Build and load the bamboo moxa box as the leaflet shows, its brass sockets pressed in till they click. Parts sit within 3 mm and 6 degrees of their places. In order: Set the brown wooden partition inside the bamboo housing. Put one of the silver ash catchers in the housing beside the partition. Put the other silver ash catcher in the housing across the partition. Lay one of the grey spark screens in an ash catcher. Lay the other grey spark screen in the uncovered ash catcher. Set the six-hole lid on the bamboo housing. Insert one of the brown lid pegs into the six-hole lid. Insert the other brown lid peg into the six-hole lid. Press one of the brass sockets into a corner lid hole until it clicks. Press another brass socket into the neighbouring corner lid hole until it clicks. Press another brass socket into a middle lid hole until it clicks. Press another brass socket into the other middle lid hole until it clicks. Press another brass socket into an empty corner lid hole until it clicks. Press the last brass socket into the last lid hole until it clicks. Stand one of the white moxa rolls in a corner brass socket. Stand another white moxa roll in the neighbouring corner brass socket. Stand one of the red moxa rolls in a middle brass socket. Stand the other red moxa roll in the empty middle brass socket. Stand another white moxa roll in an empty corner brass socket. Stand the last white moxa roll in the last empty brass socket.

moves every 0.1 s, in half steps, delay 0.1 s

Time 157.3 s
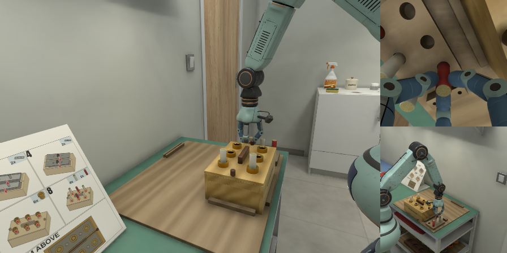C517 R552578438499600500400499497013t500485646i513507646m487507646e585441408

Ri491495495m510495495
hold
R500498500
R500488500
R500474500
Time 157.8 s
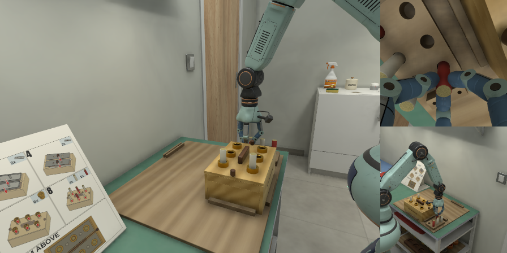C517 R552577438499600500400499497013t500486646i513507646m487507646e586440408

R500450497
R497428492
R488416479
R479414463
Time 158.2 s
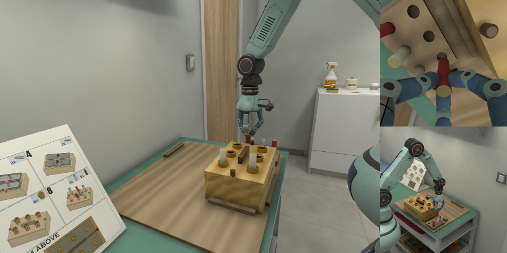C517 R551562436499600500400499497013t500486646i513507646m487507646e592432400

R468424446
R460438432
R453454423
R448466417
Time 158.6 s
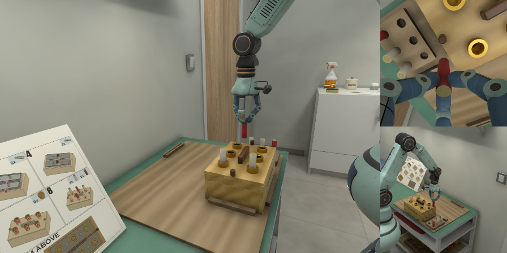C517 R542548422499600500400499497013t500486646i513507646m487507646e596425388

R448476414
R449484415
R457500425
R462514438
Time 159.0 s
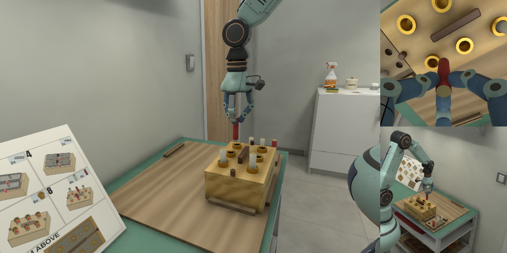C517 R530545402500600500400500497013t500486646i513507646m487507646e593425381

R476522463
R491524485
R499516496
hold
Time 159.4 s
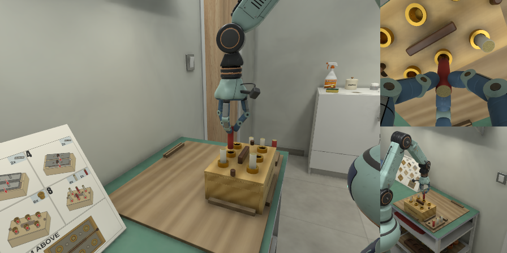C517 R528549398500600500400500497013t500486646i513507646m487507646e589427381

R501500502
hold
hold
R500506500
